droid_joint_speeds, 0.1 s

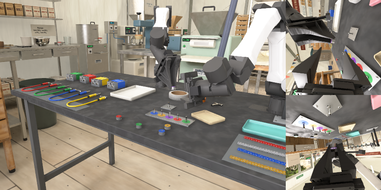R joints 35 -1 123 10 61 -23, 351 -17 102, 26 76 -59, -95 32 1, 19. L joints 15 18 125 -15 23 50, 366 41 105, 5 -97 -24, 4 24 -97, 68. Camera 1031 463 308, -70 -66 -28, -69 73 1

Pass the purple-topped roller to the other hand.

[0.00, 0.00, 0.00, 0.00, 0.00, 0.00, 0.88, 0.23, 0.01, 0.16, -0.55, 0.14, 0.32, 0.59]
